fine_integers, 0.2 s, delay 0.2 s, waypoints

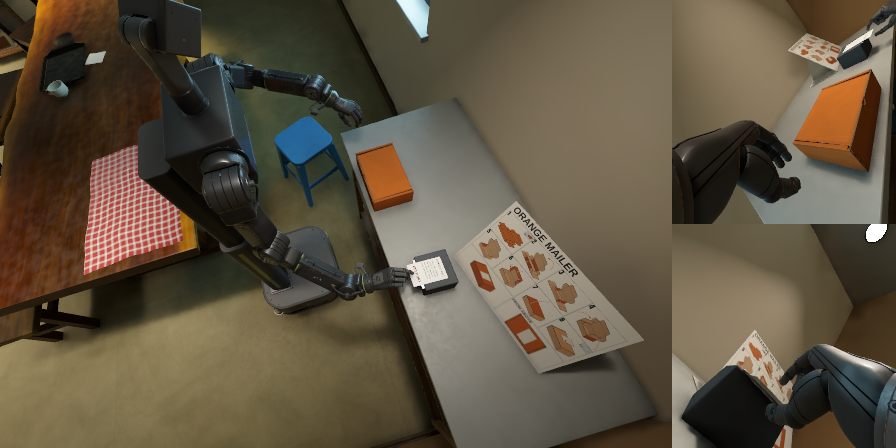R 459 -426 81, 90 -23 -38, 38 -3 92, 16, tips 13 19 105, 13 59 105, 5 37 63, -8 34 56, -18 33 50. L 478 193 152, 22 -17 -96, -76 59 -28, 20, tips 12 -23 104, 17 -56 105, 3 -56 105, -11 -56 102, -24 -58 92. Base. Camera 284 -682 1119, 0 45 -89, 95 -28 -14
45891,-42600,8054,15751,13074,8061,1611,1269,1923,10452,1269,5936,10528,527,3653,6270,-827,3391,5570,-1813,3289,5005,47775,19302,15182,-13118,26913,-3783,2037,1242,-2273,10438,1726,-5576,10508,331,-5563,10520,-1056,-5638,10234,-2365,-5797,9185,0,0,0

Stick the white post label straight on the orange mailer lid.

46849,-42887,7854,15824,13128,8004,1652,1262,1906,10453,1286,6009,10528,521,3663,6320,-842,3352,5542,-1724,3316,4984,47583,19360,15182,-13119,26944,-3749,2091,1232,-2252,10431,1724,-5578,10507,329,-5534,10520,-1058,-5636,10236,-2359,-5786,9184,12,42,-4
